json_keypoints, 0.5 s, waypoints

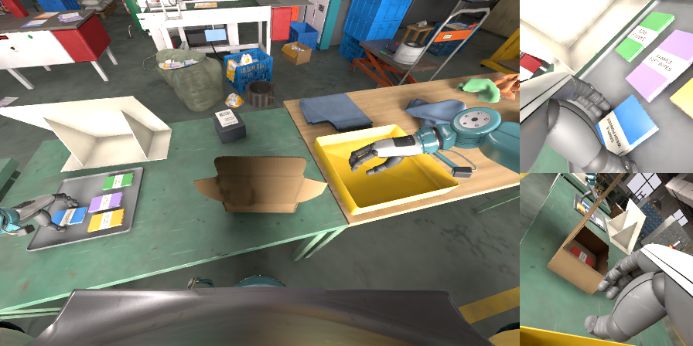R 440 -303 969, 4 26 -97, 17 95 26, 35, tips 15 22 124, 21 72 125, 4 72 125. L 354 650 819, 3 0 -100, -98 -20 -3, 75, tips 15 -1 124, 21 -91 126, 4 -91 125. Base. Head 0 54. Camera 132 0 1378, 58 0 -81, 0 -100 0
{"right": {"points": [434.2, -333.5, 1084.8, 434.7, -329.0, 961.7, 444.4, -276.5, 976.1], "thumb": [15.1, 21.7, 124.0], "index": [21.3, 72.2, 125.5], "middle": [4.4, 71.7, 125.5]}, "left": {"points": [351.1, 649.7, 938.6, 307.9, 640.4, 817.4, 400.8, 659.1, 820.0], "thumb": [15.4, -1.3, 124.3], "index": [20.7, -90.8, 125.9], "middle": [3.8, -91.4, 125.0]}, "base": [0.0, 0.0, 0.000], "head": [0.002, 0.950]}

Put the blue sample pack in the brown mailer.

{"right": {"points": [434.0, -333.3, 1084.8, 434.6, -328.6, 961.7, 444.1, -276.3, 976.1], "thumb": [15.3, 21.6, 124.5], "index": [21.3, 71.9, 126.1], "middle": [4.4, 71.8, 125.5]}, "left": {"points": [350.5, 649.7, 937.5, 307.4, 641.0, 816.4, 399.5, 659.4, 818.7], "thumb": [15.3, -1.8, 124.5], "index": [20.7, -90.9, 125.9], "middle": [3.8, -91.2, 124.9]}, "head": [-0.001, 0.949]}
